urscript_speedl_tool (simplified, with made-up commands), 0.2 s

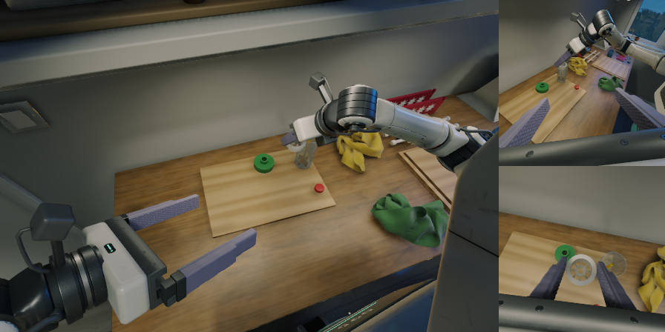R 135 479 456, -21 83 51, 93 1 37, 59. L -49 350 155, 69 44 57, 72 -35 -60, 128. Base. Camera 1539, 1 80 60, 100 -1 0

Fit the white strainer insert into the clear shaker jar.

right: speedl(in_tool([0.004, 0.017, -0.005, -0.03, 0.02, 0.02]), a=5)
right: rq_move(146)
left: speedl(in_tool([0.000, 0.000, 0.000, 0.00, 0.00, 0.00]), a=5)
left: rq_move(0)
set_base([0.000, 0.000, 0.00])
